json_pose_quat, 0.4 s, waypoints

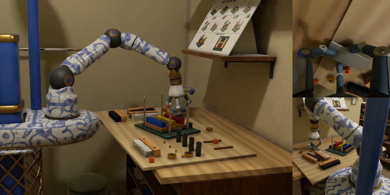R 638 28 34, 17 2 -99, -98 -10 -17, 40, tips 0 -23 130, 29 11 133, -29 11 133. Base. Camera 25 -1562 445, 26 95 -20, 97 -26 3
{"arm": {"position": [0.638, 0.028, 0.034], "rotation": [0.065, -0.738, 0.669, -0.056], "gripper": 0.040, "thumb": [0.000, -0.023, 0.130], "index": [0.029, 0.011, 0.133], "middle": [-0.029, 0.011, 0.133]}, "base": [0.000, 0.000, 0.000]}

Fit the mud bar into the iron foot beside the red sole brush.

{"arm": {"position": [0.606, 0.028, 0.127], "rotation": [0.064, -0.739, 0.669, -0.055], "gripper": 0.023, "thumb": [0.000, -0.021, 0.129], "index": [0.012, 0.007, 0.125], "middle": [-0.012, 0.007, 0.124]}}
